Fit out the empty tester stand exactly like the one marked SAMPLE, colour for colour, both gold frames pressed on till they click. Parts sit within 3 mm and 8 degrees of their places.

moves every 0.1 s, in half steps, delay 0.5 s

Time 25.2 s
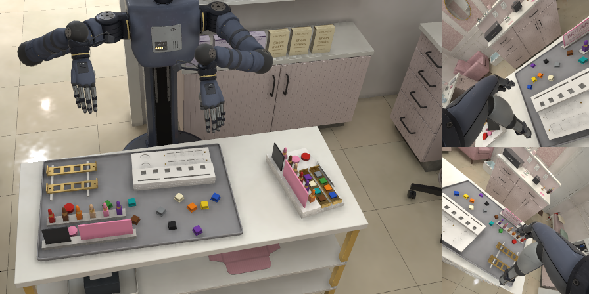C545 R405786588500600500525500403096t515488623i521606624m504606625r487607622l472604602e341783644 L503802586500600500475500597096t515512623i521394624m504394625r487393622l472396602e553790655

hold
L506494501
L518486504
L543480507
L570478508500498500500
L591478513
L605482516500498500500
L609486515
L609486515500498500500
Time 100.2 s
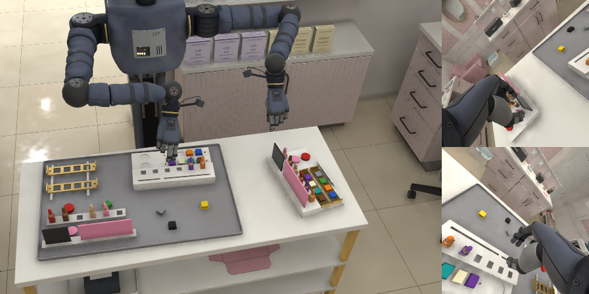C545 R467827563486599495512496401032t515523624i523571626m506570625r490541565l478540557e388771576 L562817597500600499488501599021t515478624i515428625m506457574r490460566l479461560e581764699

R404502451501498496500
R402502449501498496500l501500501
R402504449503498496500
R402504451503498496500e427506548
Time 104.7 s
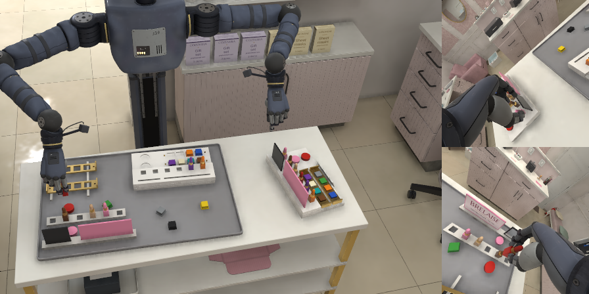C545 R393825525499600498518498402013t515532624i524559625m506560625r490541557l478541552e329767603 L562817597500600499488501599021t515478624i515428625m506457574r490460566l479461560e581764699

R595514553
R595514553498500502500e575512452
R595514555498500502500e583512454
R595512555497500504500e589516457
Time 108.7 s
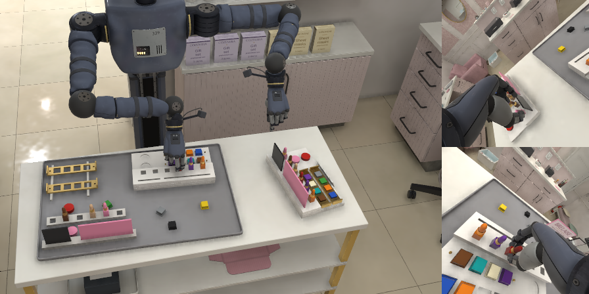C545 R479849573499600500511500401014t515531624i523560625m507560625r490543556l478542551e400786579 L562817597500600499488501599021t515478624i515428625m506456574r490460566l479461560e581765699

R500462500i500507500r500498506l500499503
R498444500r500499504l501498506
R488424491l501499503
R472416480r500500502l500500503e466456489
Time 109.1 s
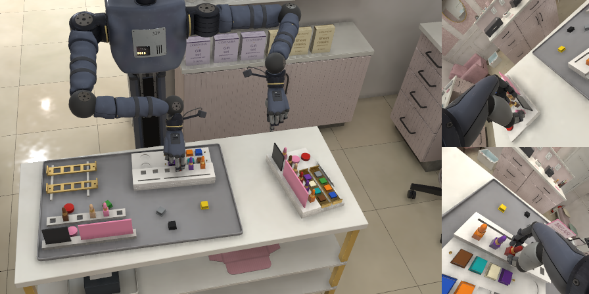C545 R479848573498600500511500401021t515527624i524563625m507564625r490543556l478542551e400785579 L562817597500600499488501599021t515478624i515428625m506457574r490460566l479461560e581765699

R445436462500498500500l500500502e432470492
R422466445r500500502e409480497
R410486434r500500502
R408496434502498500500r500500502l501500501
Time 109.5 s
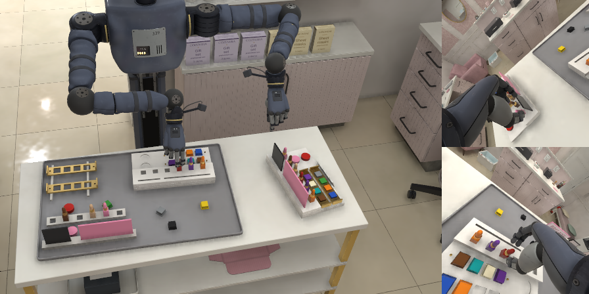C545 R479837572499600500511500401032t515523624i524570625m507570625r490541561l478540556e398779578 L562817597500600499488501599021t515478624i515428625m506457574r490460566l479461560e581765699

R410502434r500500502
R410504434500498500500l501500501
R408504434r500499501
R408504434
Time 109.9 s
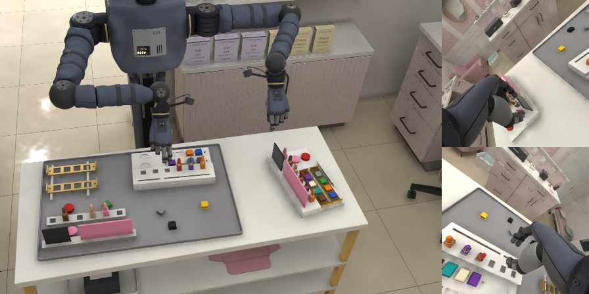C545 R464828561499600500512500401032t515523624i524570625m507570625r490541563l478540558e381773577 L562817597500600499488501599021t515478624i515428625m506456574r490460566l479461560e581765699

R408506434500498498500
R410508434
R410514434
R411522437498500500500
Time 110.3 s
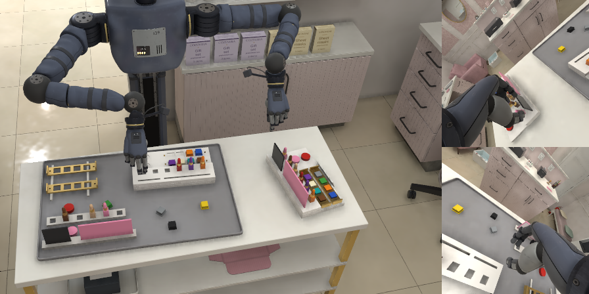C545 R444828547499600500514500401032t515523624i524570625m507570625r490541565l479539559e361771582 L562817597500600499488501599021t515478624i515428625m506457574r490460566l479461560e581765699

R415538439
R426554446500498500500
R452568465
R479572485
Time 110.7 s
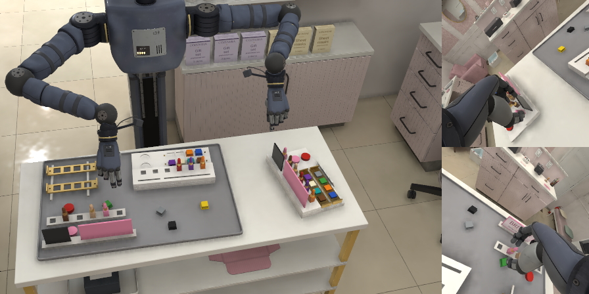C545 R424830533499600501515501401032t515523624i524570625m507570625r490540566l479539559e346771589 L562817597500600499488501599021t515478624i515428625m506457574r490460566l479461560e581765699

R495560497498500500500
R500538500
R500518500
hold
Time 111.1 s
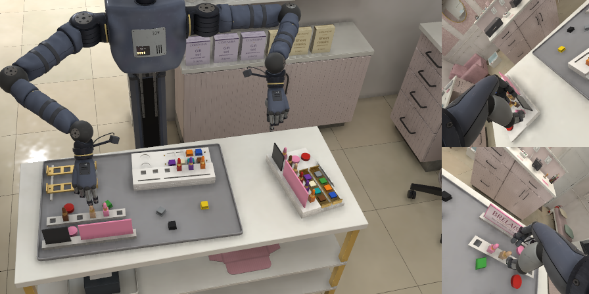C545 R409841522499600501516501401032t515523624i524570625m507570625r490540566l479539559e341775593 L561817597500600499488501599021t515478624i515428625m506457574r490460566l479461560e581765699

hold
hold
R500514500500498498500t500505500i500495500m500495500
R500526500500494498500
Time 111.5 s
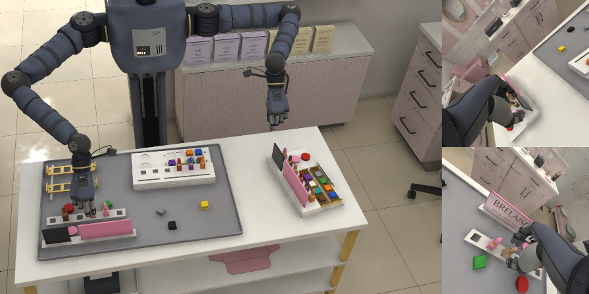C545 R408850522500600500516500401032t515523624i524570625m507570625r490540566l479539559e342779593 L562817597500600499488501599021t515478624i515428625m506457574r490460566l479461560e581765699

R500524500t500505500i500495500m500495500
R500512498t500505500i500495500m500495500
Rt500504500i500495500m500495500
Rt500504500i500495500m500495500
Rt500502500i500495500m500495500
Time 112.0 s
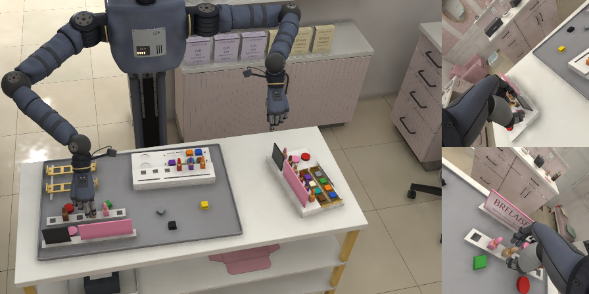C545 R408852522500600500517500401027t515525624i524567625m507568625r490540566l479539559e342780593 L562817597500600499488501599021t515478624i515428625m506457574r490460566l479461560e581765699

Rt500503499i500498499m499499499
R500494500t501509497i499497498m499498498r500500499l500500499
R500484500t502515495i499495497m499496497r500500497l500500497
R500470500t502515496i499494498m500494498
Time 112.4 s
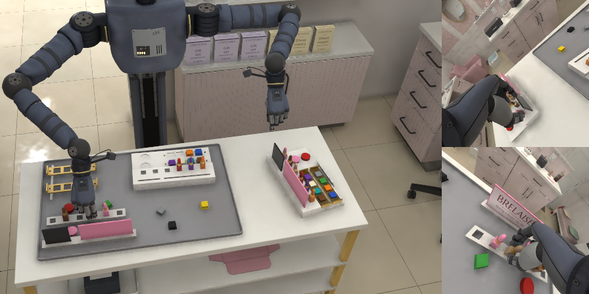C545 R408855521500600500518500402016t515530625i524562626m507562625r490540566l479539559e343780593 L562817597500600499488501599021t515478624i515428625m506456574r490460566l479461560e581765699

R500458502t501513496i499493498r500500497l501500497
R503438505r500500497
R511422508l501501498
R528414522498500502500r500501497l500500498e496462497
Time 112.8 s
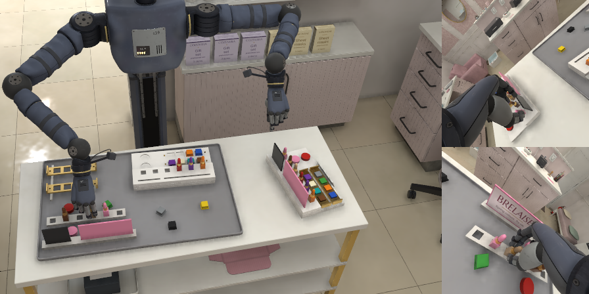C545 R408854521500600500518500402014t515531624i524560625m506561625r490540565l479539559e343780593 L562817597500600499488501599021t515478624i515428625m506457574r490460566l479461560e581765699

R545416538e506464491
R566438555497502504500r500501497l500500498e518474483
R580464566497502504500
R587488571495500503500
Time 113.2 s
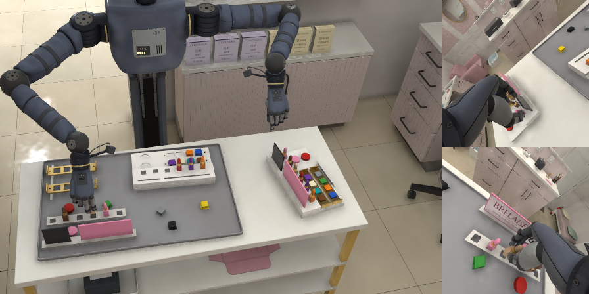C545 R409843522500600500518500402013t515532624i524561625m506561625r490540561l479540555e340775593 L562817597500600499488501599021t515478624i515428625m506457574r490460566l479461560e581765699

R587502573495500503500r500501499l500501499
R587514573495502505500
R587518573
R589522574497500504500m499493497r500501499l500501499
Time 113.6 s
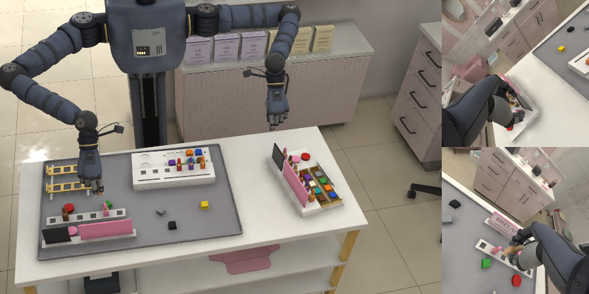C545 R420828531499600498517498402013t515532624i524561625m506561625r490541558l479540553e344770590 L561817597500600499488501599021t515478624i515428625m506457574r490460566l479461560e581765699

R587522573495500503500
R587520571495500503500
R585522571495500503500
R576526565497502504500
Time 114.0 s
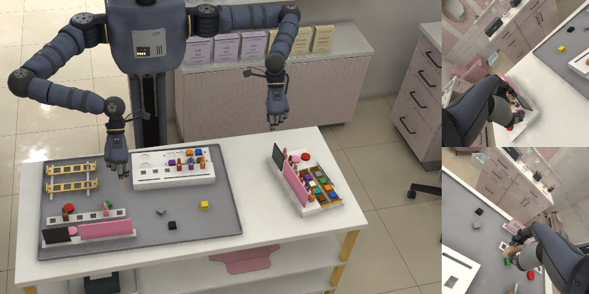C545 R439829547496600493517494402013t515532624i524561625m506561625r490542557l478541552e358772583 L561817597500600499488501599021t515478624i515428625m506457574r490460566l479461560e581765699

R562526554497502504500e593504497
R540524535498500502500e562492499
R519522516
R505516505500500500500
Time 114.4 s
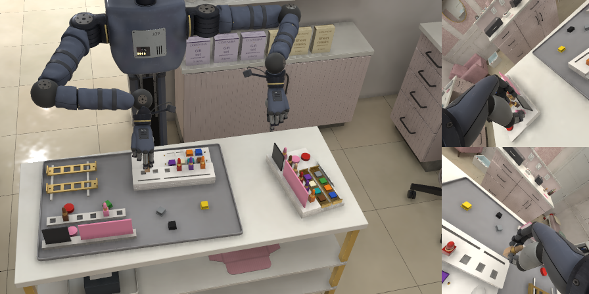C545 R457833562494599490517492402013t515532624i524561625m506561625r490543556l478542551e379777578 L562817597500600499488501599021t515478624i515428625m506457574r490460566l479461560e581765699

hold
hold
hold
R500518502498498502500
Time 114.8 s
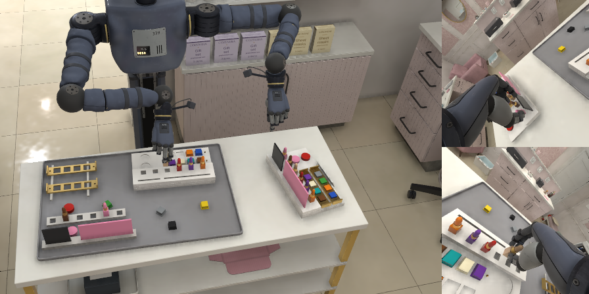C545 R469839572492599488516489402013t515532624i524561625m506561625r490543556l478542551e393778577 L562817597500600499488501599021t515478624i515428625m506457574r490460566l479461560e581765699

R500534502
R500532500498498500500
R500518500
R502506502
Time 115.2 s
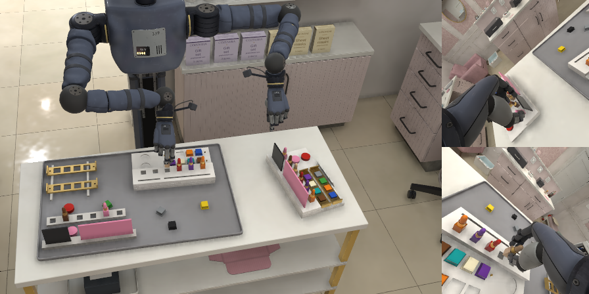C545 R469840572492599488516490402013t515532624i524561625m506561625r490543556l478542551e394779577 L562817597500600499488501599021t515478624i515428625m506456574r490460566l479461560e581765699

R503502505
R500504500509500494500
R495510493517500489500
R492514490517500487500
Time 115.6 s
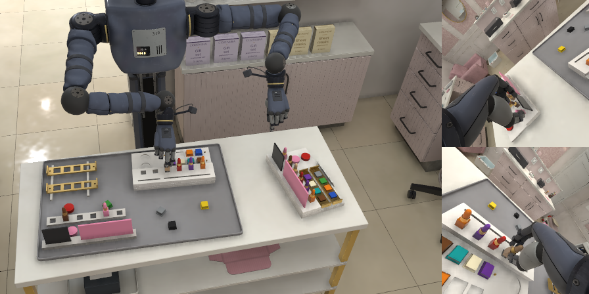C545 R469846572491599487517488402013t515532624i524560625m506561625r490543556l478542551e394782578 L562817597500600499488501599021t515478624i515428625m506457574r490460566l479461560e581765699

R491516492512498490500
hold
R500502500502500498500
Rt500512496m500494497
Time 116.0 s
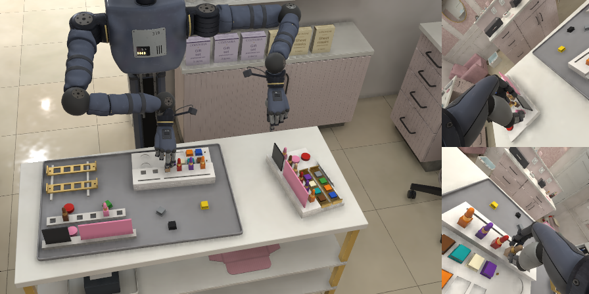C545 R470847572494599491517492402013t515532624i524561625m506560625r490543556l478542551e391782578 L562817597500600499488501599021t515478624i515428625m506457574r490460566l479461560e581765699

hold
R498500500t500509497i499495498m500495498
Rt500503500i500498500m500498500
R500498500t501500500i500501500m500501500
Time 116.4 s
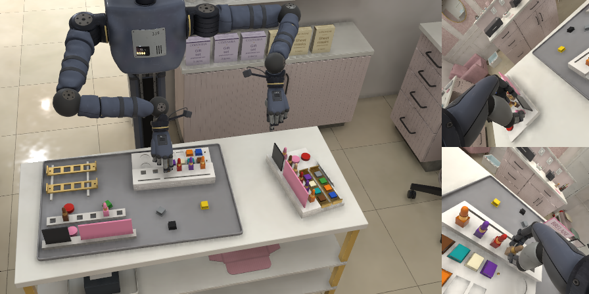C545 R469849571500600498518498402013t515532624i524560625m506560625r490543556l478542551e387783578 L561817597500600499488501599021t515478624i515428625m506457574r490460566l479461560e581765699

Rt500498500i500503500m500502500
R500496500t500497500i500504500m500503500
R500490500t500496500i500504500m500504500
R500480500t500495500i500507500m500507500r500500503l501498502
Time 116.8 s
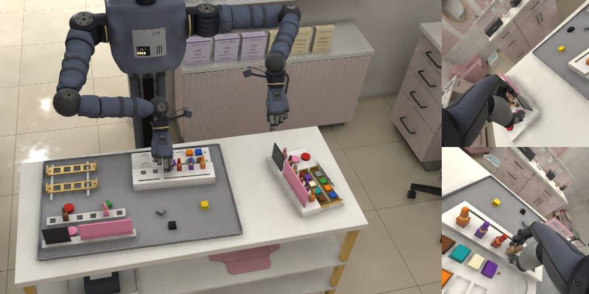C545 R469849571500600498517498402014t514531624i523560625m506560625r490543556l478542551e387783578 L562817597500600499488501599021t515478624i515428625m506457574r490460566l479461560e581765699

R500462500t500496500m500506500r500499504l500499503
R498444500r500498507l501498506
R491422494t501498500r500499504
R478412487r499501503l500500502
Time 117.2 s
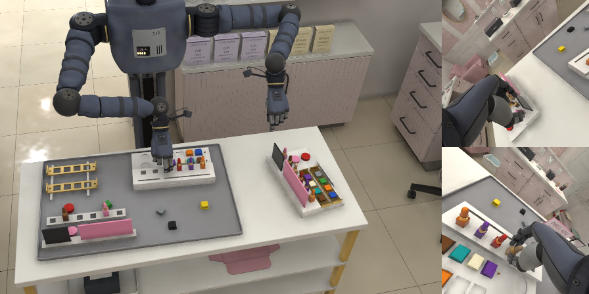C545 R469849571500600498517498402020t515529624i524564625m506563625r490543556l478542551e387783578 L562817597500600499488501599021t515478624i515428625m506457574r490460566l479461560e581765699

R452432467500498500500r500500502l500500502
R423462449500496500500r500499503
R406484440502496500500l501499502
R404496439502496500500
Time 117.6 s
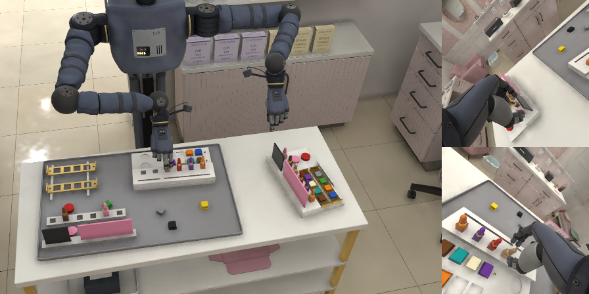C545 R469839571500600498517498402030t514524624i524570625m506570625r490541562l479540556e386776577 L562817597500600499488501599021t515478624i515428625m506457574r490460566l479461560e581765699

R406504440500496500500l500500501
R407508438500496500500
R407508438500496500500
R406510440500496500500
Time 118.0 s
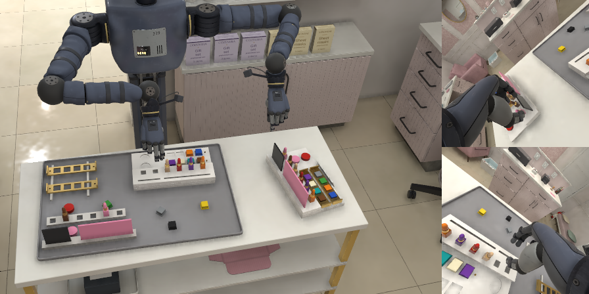C545 R456827563500600498519498402032t515523624i524570625m506570625r490540565l479539558e368769579 L562817597500600499488501599021t515478624i515428625m506457574r490460566l479461560e581765699

R404510439500496500500
R405510437
R407508438500498500500
R409510438500496500500
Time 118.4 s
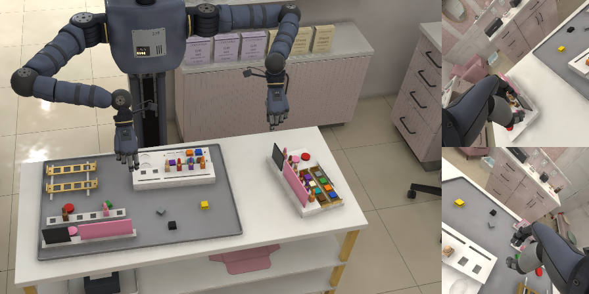C545 R436828550500600499522499402032t515523624i524570625m506570625r490540566l478539560e348768587 L562817597500600499488501599021t515478624i515428625m506456574r490460566l479461560e581765699

R408514440500496500500
R408520440500496500500
R410532442500496500500
R419544446
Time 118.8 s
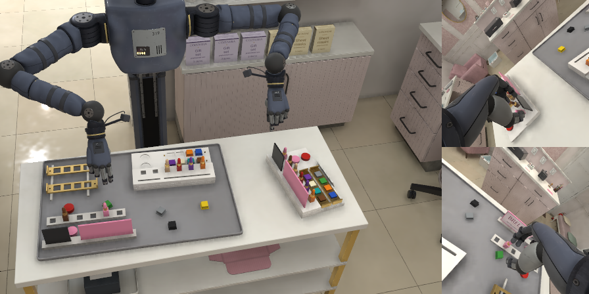C545 R416830536500600499525499403032t515523624i524570625m506570625r490540566l478539560e336768596 L561817597500600499488501599021t515478624i515428625m506457574r490460566l479461560e581765699

R448562465500498500500
R479572485
R496560497e509516494
R502538500e507510495
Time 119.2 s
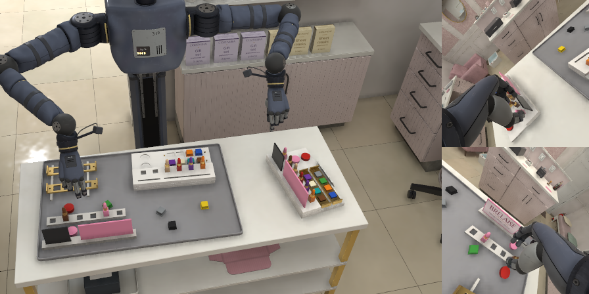C545 R396834523500600500528500404032t515523624i524570625m506570625r490540566l478539560e331769601 L562817597500600499488501599021t515478624i515428625m506457574r490460566l479461560e581765699

R502516502e502502498
R500506502
hold
R500500500
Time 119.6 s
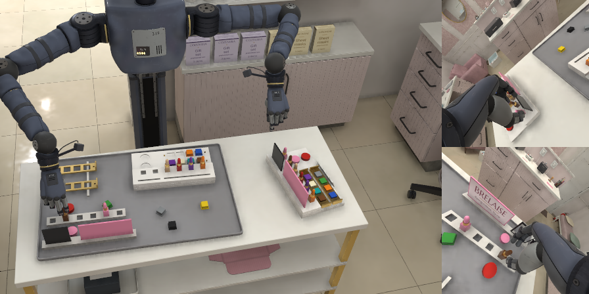C545 R386847517500600501529501404032t515523624i524570625m506570625r490540566l478539560e332773600 L562817597500600499488501599021t515478624i515428625m506456574r490460566l479461560e581765699

R500502500500502500500t500504500i500497500m500496500
R498514500500512500500i500496500m500495500
R496526499500520500500t500504500i500496500m500495500
R498524500500516500500t500504500i500496500m500495500
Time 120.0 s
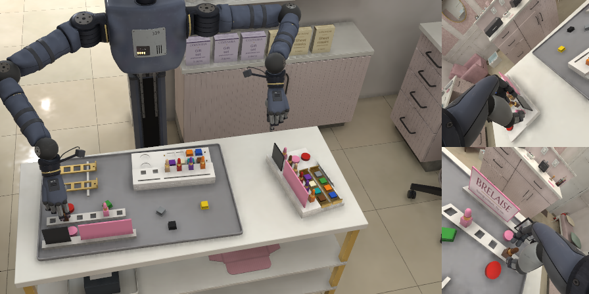C545 R386850517500600500529500404032t515523624i524570625m506570625r490540566l478539560e333774600 L562817597500600499488501599021t515478624i515428625m506457574r490460566l479461560e581765699

R500512500i500496500m500495500
R500504500t499504500i500496500m500495500
Rt499504500i500495500m500495500
Rt500499500i500495500m501500500
Ri500497500m500501500
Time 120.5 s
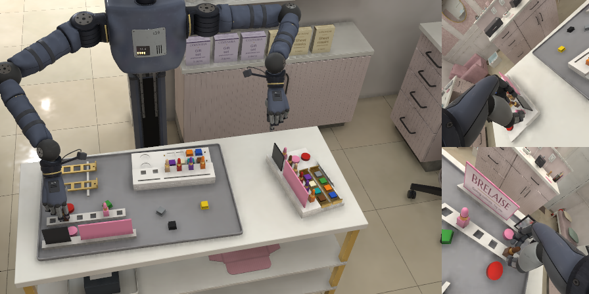C545 R386854517500600500520500402023t516527624i524566625m506565625r490540566l478539560e334776599 L562817597500600499488501599021t515478624i515428625m506457574r490460566l479461560e581765699

R500494500t500507498i500499499m500497498
R500484500t501514497i499497499m499494498r500500497l501500498
R500470500t501517495i499495498m499492497
R502460502t501514496i499494498r500500497l501500497
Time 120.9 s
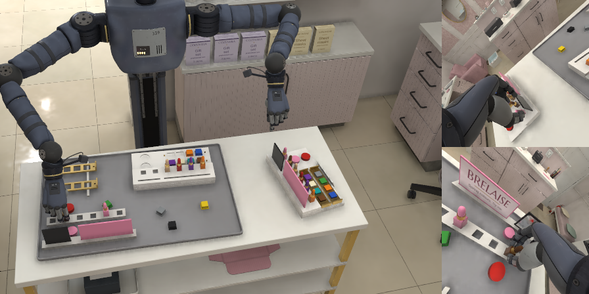C545 R386855517500600500519500402015t515530625i524561625m506560626r490540566l478539560e334776599 L562817597500600499488501599021t515478624i515428625m506457574r490460566l479461560e581765699

R511450508i499492497m500491496r500500497
R525446517500500502500r500500497l501500497
R550458537498500502500m500492497r500500497
R571474554495500503500
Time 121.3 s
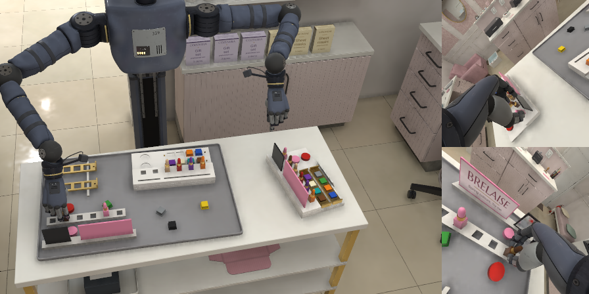C545 R386853517500600500519500402014t515532624i524561626m506560625r490540564l479539558e333775599 L562817597500600499488501599021t515478624i515428625m506457574r490460566l479461560e581765699

R581484560t501514496i498494498r500501497l500500498
R585488561497502504500
R583494562497502504500e530504474
R583496562495500503500r499501498l500501499e535504470
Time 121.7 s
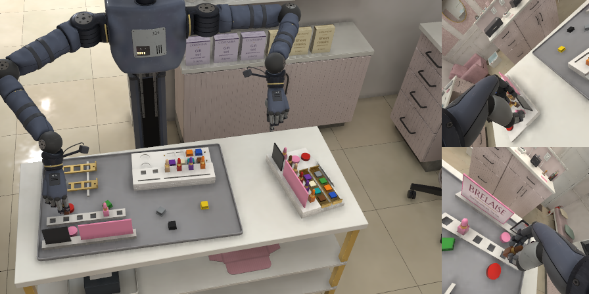C545 R390842520499600499519500402013t515532624i524560625m506560625r490540561l479539555e332772601 L562817597500600499488501599021t515478624i515428625m506457574r490460566l479461560e581765699

R583494562e544504466
R585494563498500502500e555510462
R583496560497502504500r500502499l500501499
R583496562495502503500
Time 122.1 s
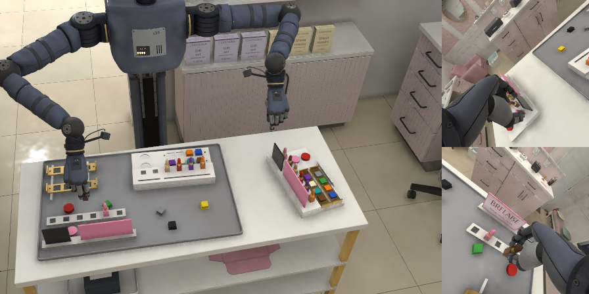C545 R407839532497600496518497402013t515532624i523560625m506560625r491541558l479539553e336773597 L562817597500600499488501599021t515478624i515428625m506457574r490460566l479461560e581765699

R583496562495500503500
R583496562497500504500
R583498562497502504500
R581500560495502503500
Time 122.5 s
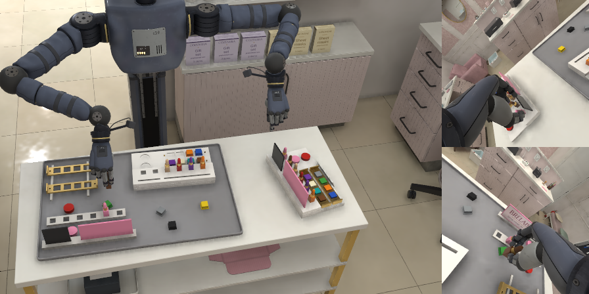C545 R425838546495600493517494402013t515532624i523560625m506560625r490541556l479540552e347774589 L562817597500600499488501599021t515478624i515428625m506457574r490460566l479461560e581765699

R573504552
R558508543498500502500e577502485
R535514528e553492491
R516516513e527492496
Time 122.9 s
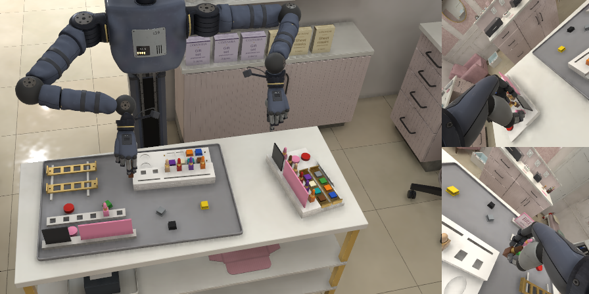C545 R443837559493599490517492402013t515532624i523560625m506560625r490543556l478541551e365778581 L562817597500600499488501599021t515478624i515428625m506456574r490460566l479461560e581765699

R504512503
R500504500
hold
hold
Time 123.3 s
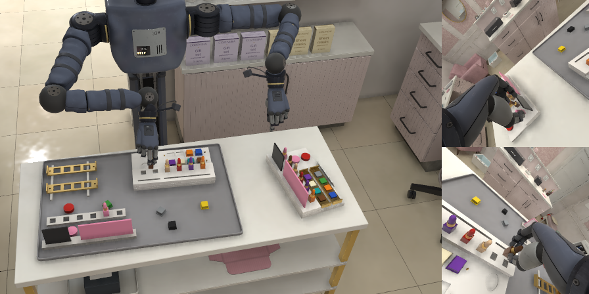C545 R457838569492599487516489402013t515532624i523560625m506560625r490543556l478541551e381779578 L562817597500600499488501599021t515478624i515428625m506457574r490460566l479461560e581765699

R500518500500496502500
R500534500501492504500
R500530500
R500516500
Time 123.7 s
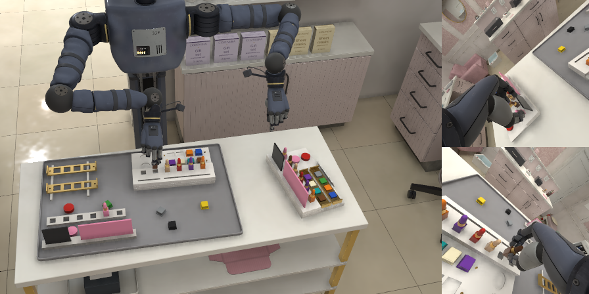C545 R458840570492599488516489402013t515532624i523560625m506560625r490543556l478541551e382779578 L562817597500600499488501599021t515478624i515428625m506457574r490460566l479461560e581765699

R504506503
R503502505500500498500t500514496i500494498l500501500
R498504500508500493500
R493510492517500487500
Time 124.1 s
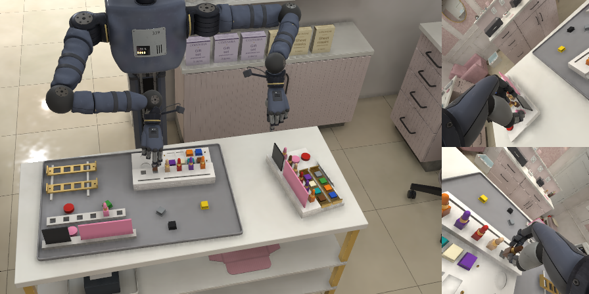C545 R458845570490599488520490402013t515532624i523560625m506560625r490543556l478541551e382781578 L562817597500600499488501599021t515478624i515428625m506456574r490460566l479461560e581765699

R491514492517500487500
R493516492512498490500
R497510495
R500502500502500498500
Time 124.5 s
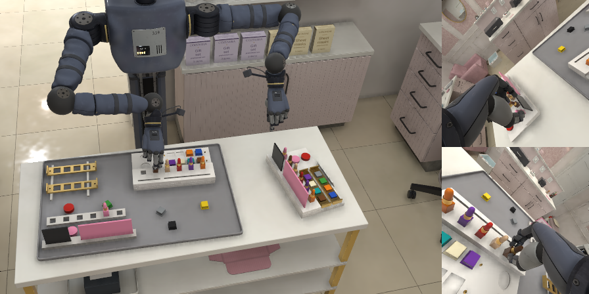C545 R459846571491599488520490402013t515532624i524560625m506560625r490543556l478542551e381782578 L562817597500600499488501599021t515478624i515428625m506456574r490460566l479461560e581765699

R500500500
hold
hold
hold
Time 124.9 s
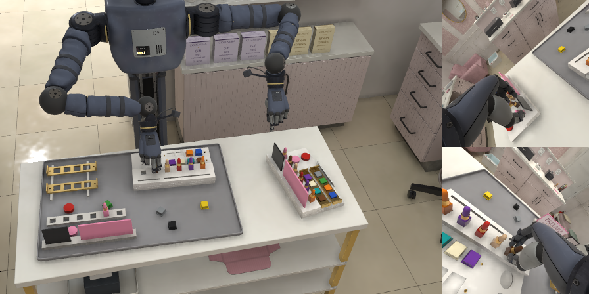C545 R458849569499600499520499402013t515532624i524560625m506560626r490543556l478542551e375783579 L561817597500600499488501599021t515478624i515428625m506457574r490460566l479461560e581765699

Rt500507498i499497499m500496498
R500498500t499500500i500499500m500499500
Rt500498500i500502500m500501500
R500496500t500498500i500503500m500503500
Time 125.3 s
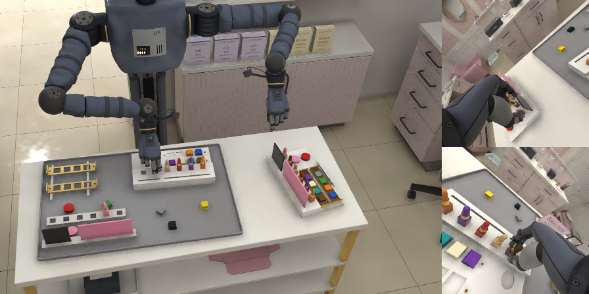C545 R458849569499600500520500402013t515532624i524560625m506560626r490543556l478542551e375783579 L562817597500600499488501599021t515478624i515428625m506457574r490460566l479461560e581764699

R500490500t500497500i500504500m500504500
R500478500t500493500i500508500m500510500r500499502l500499501
R500462502t500495500m500508500r500497504l501498505
R498446500r500499505l500499503
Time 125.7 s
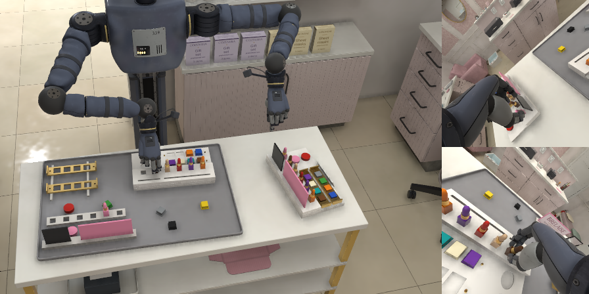C545 R458849569499600500520500402015t515530625i524561625m506560626r490543556l478542551e375783579 L562817597500600499488501599021t515478624i515428625m506457574r490460566l479461560e581765699

R493424492r500499503l501498503
R485412483r500500502l501498503
R462432457r500500502
R441462430r500500502
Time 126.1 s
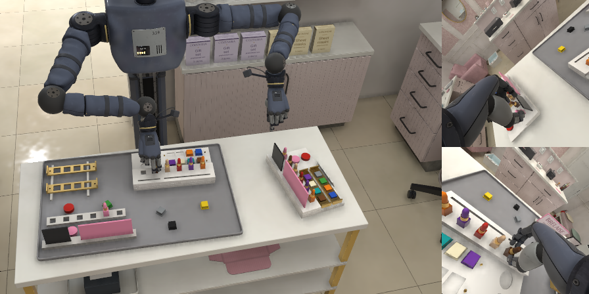C545 R458846569499600499520500402028t515525625i524567625m506568626r490542557l478541552e375780579 L562817597500600499488501599021t515478624i515428625m506457574r490460566l479461560e581765699

R428488415r500500502l500500502
R426500413r500500502
R428508415r500500502
R430512416500498500500r500500502l500501501
